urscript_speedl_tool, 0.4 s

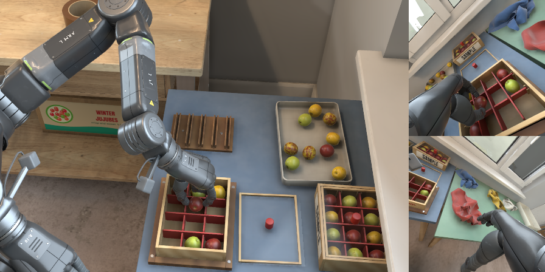R -234 846 421, 0 100 0, 90 0 -45, 96, tips 15 -12 123, 21 106 124, 4 106 125, -13 107 122, -28 104 102. L -13 981 666, 0 100 0, -100 0 8, 15, tips 15 -26 124, 15 -67 126, 6 -44 64, -10 -43 57, -21 -41 52. Camera 1034, 0 76 66, 100 0 0

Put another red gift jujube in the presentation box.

speedl(in_tool([0.000, 0.000, 0.000, 0.00, 0.00, 0.00]), a=5) # right
rq_move(0) # right
set_thumb([0.000, 0.000, 0.000]) # right
set_index([0.000, 0.000, 0.000]) # right
set_middle([0.000, 0.000, 0.000]) # right
set_ring([0.000, 0.000, 0.000]) # right
set_little([0.000, 0.000, 0.000]) # right
speedl(in_tool([0.000, 0.000, 0.000, 0.00, 0.00, 0.00]), a=5) # left
rq_move(205) # left
set_thumb([0.000, 0.020, 0.003]) # left
set_index([-0.003, -0.022, 0.003]) # left
set_middle([0.000, 0.000, 0.000]) # left
set_ring([0.000, 0.000, 0.000]) # left
set_little([0.000, 0.000, 0.000]) # left
